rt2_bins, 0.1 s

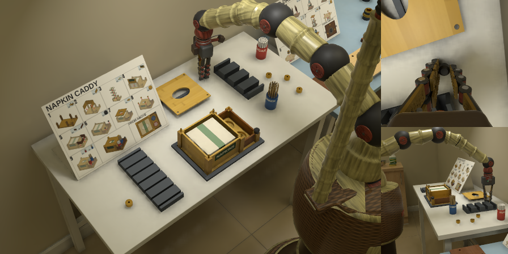R 802 215 24, 1 0 -100, 100 3 1, 20. Base. Camera -621 863 1447, 61 -25 -75, -38 -92 0

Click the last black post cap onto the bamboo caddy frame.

0 127 128 129 128 128 128 255 128 128 128
